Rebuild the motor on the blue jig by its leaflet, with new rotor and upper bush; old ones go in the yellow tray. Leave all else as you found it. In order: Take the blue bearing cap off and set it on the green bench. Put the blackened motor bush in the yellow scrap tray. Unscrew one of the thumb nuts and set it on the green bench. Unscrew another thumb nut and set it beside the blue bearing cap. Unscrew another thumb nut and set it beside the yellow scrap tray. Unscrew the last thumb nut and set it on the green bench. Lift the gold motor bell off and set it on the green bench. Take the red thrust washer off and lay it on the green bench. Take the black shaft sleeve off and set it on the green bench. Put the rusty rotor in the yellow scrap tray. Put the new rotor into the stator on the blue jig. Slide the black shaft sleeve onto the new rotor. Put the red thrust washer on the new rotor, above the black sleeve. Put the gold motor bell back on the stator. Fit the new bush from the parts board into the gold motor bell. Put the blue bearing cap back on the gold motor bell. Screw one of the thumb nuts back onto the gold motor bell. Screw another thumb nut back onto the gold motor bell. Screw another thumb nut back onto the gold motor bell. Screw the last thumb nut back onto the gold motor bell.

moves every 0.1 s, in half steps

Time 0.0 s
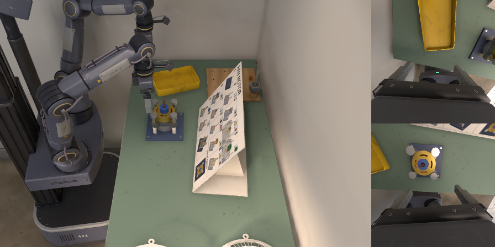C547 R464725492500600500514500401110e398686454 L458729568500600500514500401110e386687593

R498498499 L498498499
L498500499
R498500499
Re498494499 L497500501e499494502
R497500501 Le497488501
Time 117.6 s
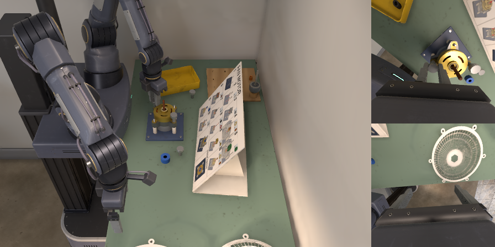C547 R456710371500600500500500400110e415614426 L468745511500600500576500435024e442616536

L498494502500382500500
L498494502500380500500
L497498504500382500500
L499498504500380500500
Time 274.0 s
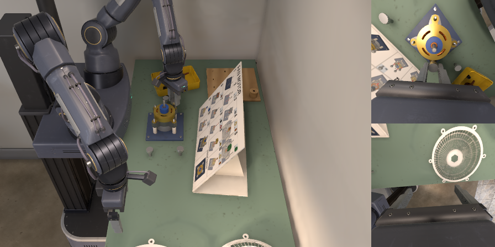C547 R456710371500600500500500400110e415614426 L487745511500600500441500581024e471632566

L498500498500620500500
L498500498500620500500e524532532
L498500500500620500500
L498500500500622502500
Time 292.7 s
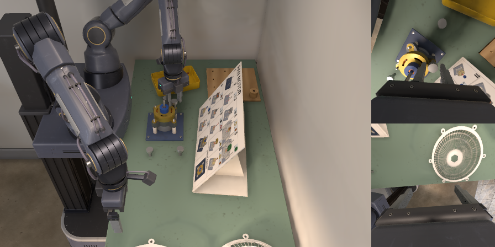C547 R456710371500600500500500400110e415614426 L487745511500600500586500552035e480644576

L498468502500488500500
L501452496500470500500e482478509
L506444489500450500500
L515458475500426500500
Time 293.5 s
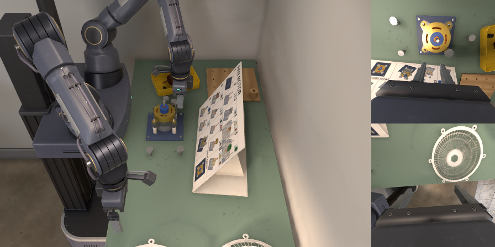C547 R456710371500600500500500400110e415614426 L494735498500600500497500600035e477637565

L521520447498396500500
L514520444498396498500
L507518444500396498500
L500518443500396500500
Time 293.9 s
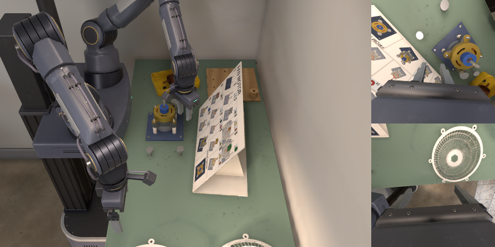C547 R456710371500600500500500400110e415614426 L497740485500600500428500569035e477638549

L491520443498396500500
L485520442498394500500
L483520445500396500500
L484528450500400500500
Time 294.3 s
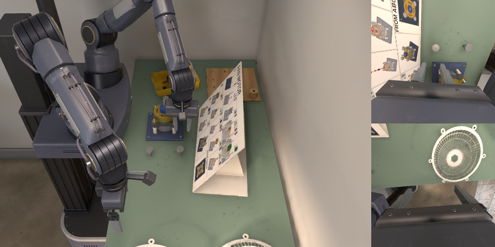C547 R456710371500600500500500400110e415614426 L495745472500600500400500498035e474639534

L485538454500404500500
L486546467500420500500e491524443
L490550480498442498500
L496542491498466500500
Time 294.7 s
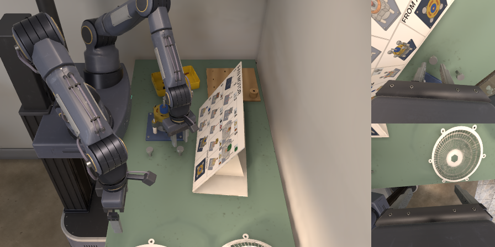C547 R456710371500600500500500400110e415614426 L492755466500600500415500448035e472643521

L496528499500486500500
L498514502500496500500
hold
hold
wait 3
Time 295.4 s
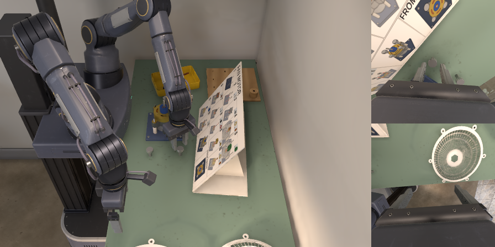C547 R456710371500600500500500400110e415614426 L492758465500600500417500445035e472645519

L500514502
L500528502
L500530502
L500522502
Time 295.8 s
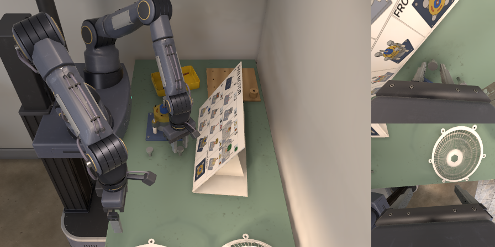C547 R456710371500600500500500400110e415614426 L493763466500600500417500445035e473648517

L498512502
hold
hold
hold
L500498502500500500465
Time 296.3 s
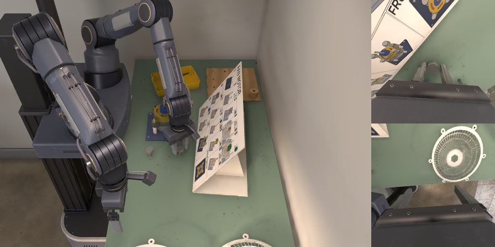C547 R456710371500600500500500400110e415614426 L493764466500600500417500445035e473649516

hold
hold
hold
hold
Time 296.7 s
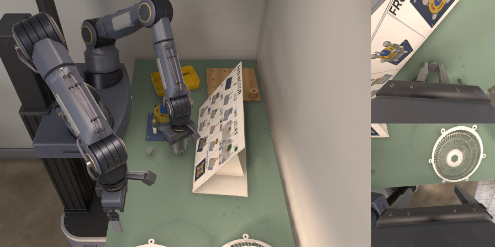C547 R456710371500600500500500400110e415614426 L493764466500600500417500445024e473649516

hold
hold
L498498502
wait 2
L498484502500498500500
L498466502500492500500
L495452505498468500500
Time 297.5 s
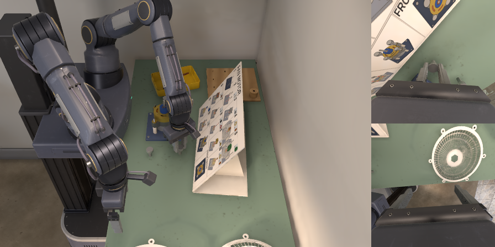C547 R456710371500600500500500400110e415614426 L493761465500600500418500443024e472647517

L492450511500438500500
L487450516500414500500
L479452520500396500500
L472460527500388500500
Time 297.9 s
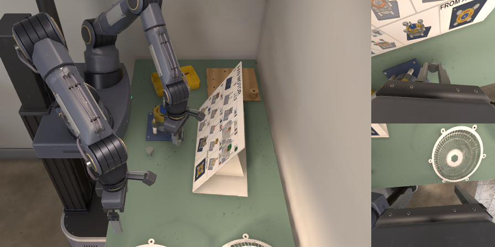C547 R456710371500600500500500400110e415614426 L490751468500600500465500406024e464637518

L469466532500386500500
L466472536500388500500
L466474536500386500500
L466476538500386500500
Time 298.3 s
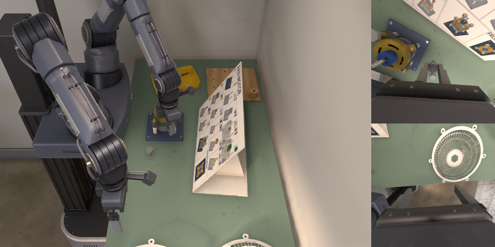C547 R456710371500600500500500400110e415614426 L483745475500600500548500412024e450628517

L464476537500386502500
L464476537500386502500
L464476537500388500500
L464476537502386500500
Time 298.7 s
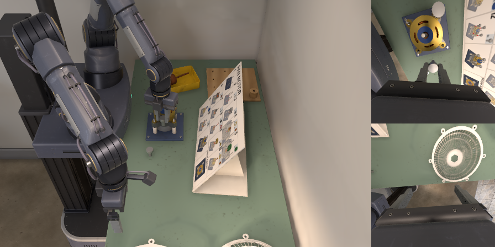C547 R456710371500600500500500400110e415614426 L476740483500600499597500478024e437622517

L464478537502388500500
L466484536500402500500e446486503
L466494534500416500500
L477508524500446500500
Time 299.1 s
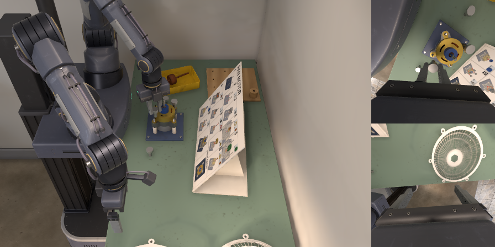C547 R456710371500600500500500400110e415614426 L469736490500600499587500550024e425619518

L489518514500476500500
L497514505
L499504504500498500500
hold
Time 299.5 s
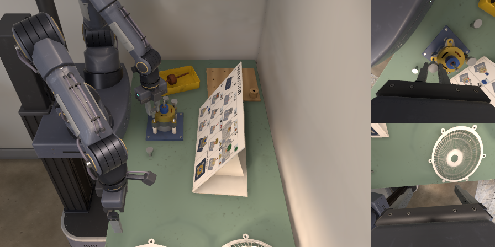C547 R456710371500600500500500400110e415614426 L467739492500600500580500559024e424620516

L498498502
hold
hold
L500500500
hold
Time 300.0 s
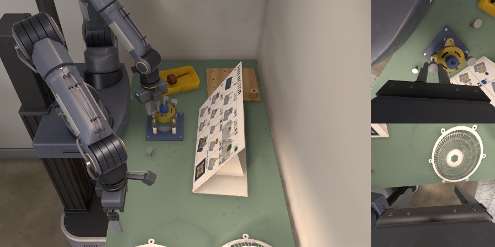C547 R456710371500600500500500400110e415614426 L468739492500600500581500559024e424620516

hold
L498500502
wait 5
L500508502
L499516504
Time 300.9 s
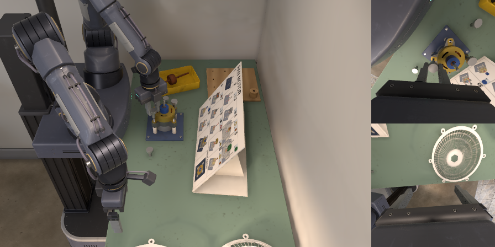C547 R456710371500600500500500400110e415614426 L468740491500600500581500559024e425620516

L499518504
L498516502
L498516502
L498514502
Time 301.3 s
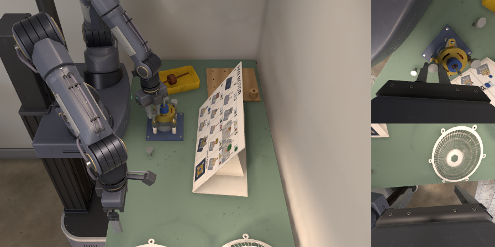C547 R456710371500600500500500400110e415614426 L467744492500600500581500559024e427622513

hold
L498502502
hold
hold
L498502502500536500500
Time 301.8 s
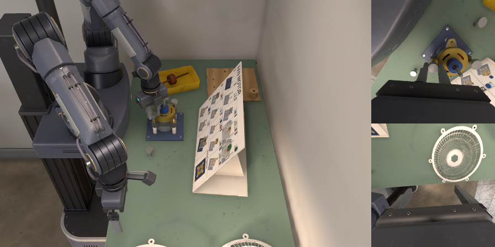C547 R456710371500600500500500400110e415614426 L468744492500600500582500557024e427622513

L498502502500572500500
L498502502500596500500
L498502502500614500500
L498502502500622500500
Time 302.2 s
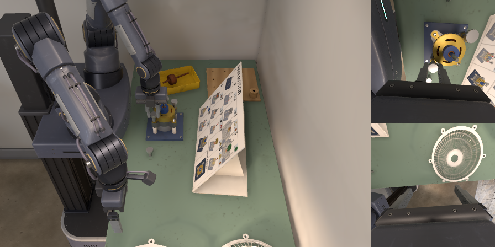C547 R456710371500600500500500400110e415614426 L467745492500600500599500485024e434620519

L500502502500620500500
L500502502500622500500
L500502502500622500500
L500502502500622500500
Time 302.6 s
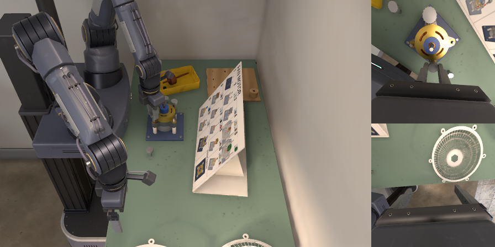C547 R456710371500600500500500400110e415614426 L467745492500600500551500414024e442620526

L500502502500620500500e548508534
L500502502500622500500
L500502502500624500500
L500502502500622500500
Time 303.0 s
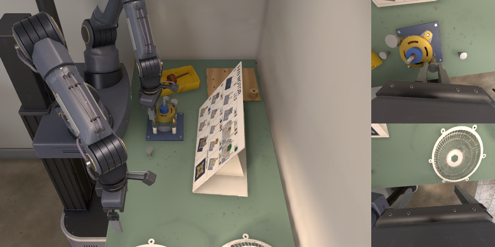C547 R456710371500600500500500400110e415614426 L467745492500600500464500407024e451621533

L500502500500622500500
L500502500500620500500
L500502500500620500500
L500502500500622500500
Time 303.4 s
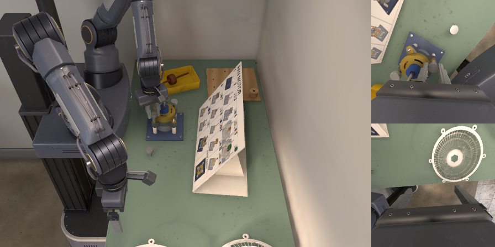C547 R456710371500600500500500400110e415614426 L467745492500600500405500470024e460624540

L500502500500622500500
L498502500500620500500
L498502500498620500500
L498502500498624500500
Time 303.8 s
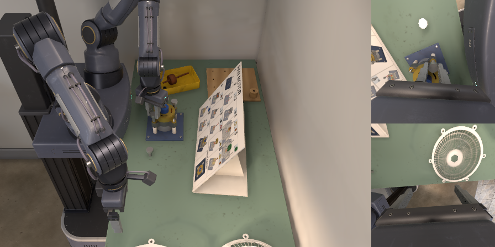C547 R456710371500600500500500400110e415614426 L468745492500600500417500556024e467629545

L498502500500620500500
L498502500500622500500
L498502500498620500500
L498502502498620500500
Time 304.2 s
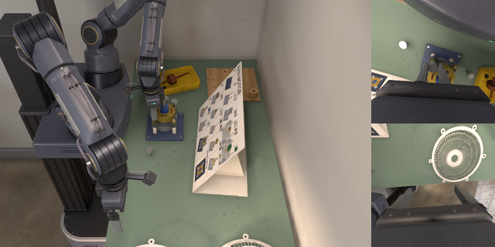C547 R456710371500600500500500400110e415614426 L468745492500600500491500600024e474635550

L498502502500622500500
L498502502500622500500
L498502502500622500500e534540521
L498502502500620500500
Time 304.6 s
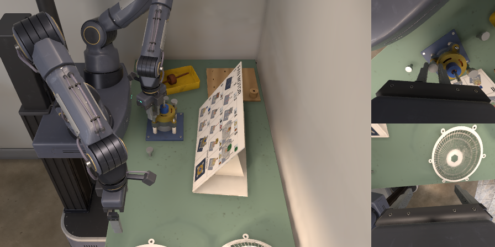C547 R456710371500600500500500400110e415614426 L468745492500600500572500569024e481641555

L498502502500616500510
L498502502500584500509
L498502502500548500500
L498502502500520500500
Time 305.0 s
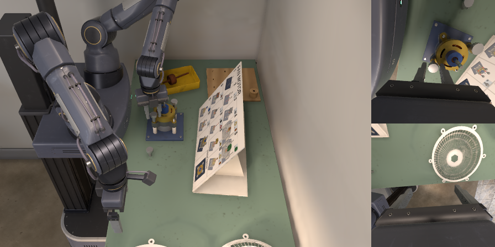C547 R456710371500600500500500400110e415614426 L467745492500600500597500523034e484647557

L500502502500506500500
hold
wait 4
L497498504
hold
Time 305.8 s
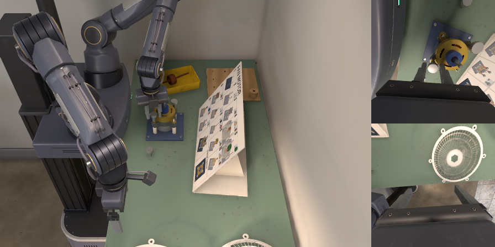C547 R456710371500600500500500400110e415614426 L468745492500600500598500522033e484647557

hold
hold
L500498502500466500500
L500498502500428500500
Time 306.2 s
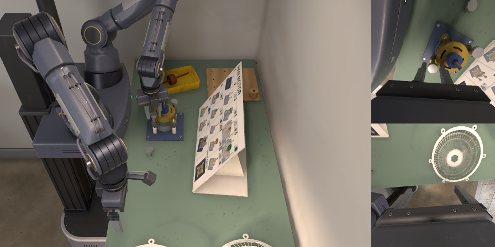C547 R456710371500600500500500400110e415614426 L468745492500600500592500539033e484646557

L498498502500404500500
L498498502500388500500
L498500502500382500500
L500498502500380500500e477472485
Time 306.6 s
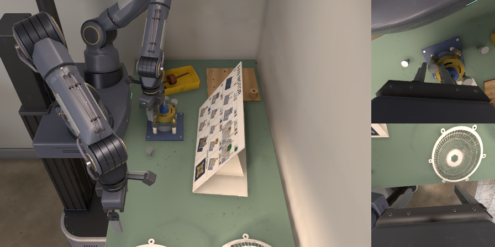C547 R456710371500600500500500400110e415614426 L468745492500600500533500594033e479639553

L498498502500382500500
L497498504500380500500
L497500504500380500500
L498498502500382500500
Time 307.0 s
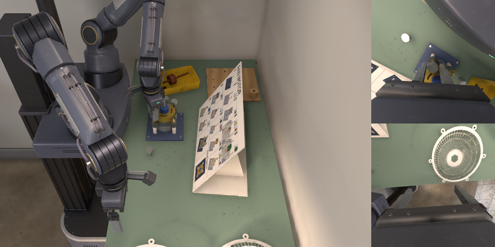C547 R456710371500600500500500400110e415614426 L468745492500600500447500585033e473633549

L500498502500380500500
L500498502500382498500
L498498502500382500500
L498498502500380500500
